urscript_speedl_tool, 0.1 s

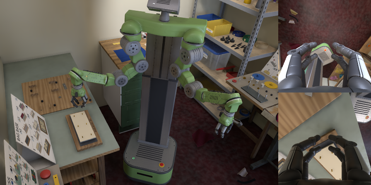R -368 1127 1336, 0 100 0, 100 0 -8, 20, tips 18 -18 147, 18 18 147, -18 18 147, -18 -18 146. L 560 1086 1068, 0 100 0, -72 0 -69, 40, tips 18 28 147, 18 -28 146, -18 -28 146, -18 28 146. Base. Camera 2031, 3 60 80, 100 -4 0

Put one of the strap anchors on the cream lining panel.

speedl(in_tool([0.213, -0.083, 0.003, -0.02, -0.04, 0.38]), a=5) # right
rq_move(213) # right
set_thumb([0.000, 0.000, 0.000]) # right
set_index([0.000, 0.000, 0.000]) # right
set_middle([0.000, 0.000, 0.000]) # right
set_ring([0.000, 0.000, 0.000]) # right
speedl(in_tool([0.000, 0.000, 0.000, 0.00, 0.00, 0.00]), a=5) # left
rq_move(175) # left
set_thumb([0.000, 0.000, 0.000]) # left
set_index([0.000, 0.000, 0.000]) # left
set_middle([0.000, 0.000, 0.000]) # left
set_ring([0.000, 0.000, 0.000]) # left
set_base([0.000, 0.000, 0.00])
